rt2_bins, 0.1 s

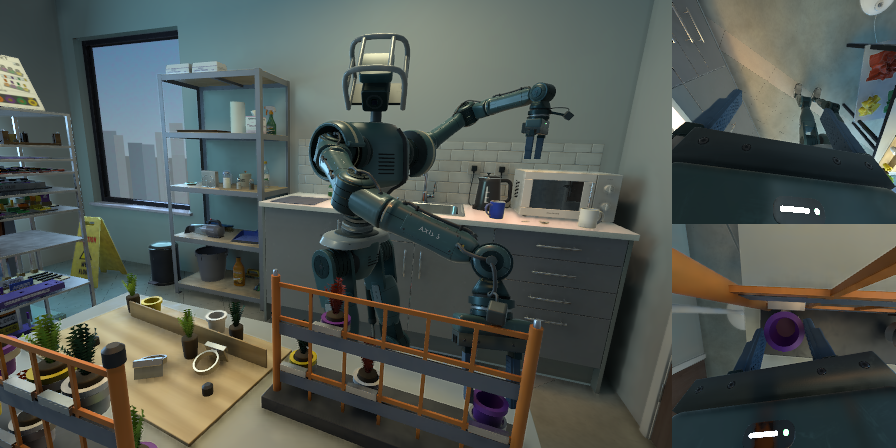R 625 -435 114, 21 -31 -93, -80 -60 2, 53. L 419 405 485, 0 0 -100, 0 -100 0, 110. Base. Camera 759 -928 482, -68 70 -22, 71 70 3

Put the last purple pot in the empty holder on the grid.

0 128 128 123 128 128 128 144 128 128 128 128 128 128 0 128 128 128
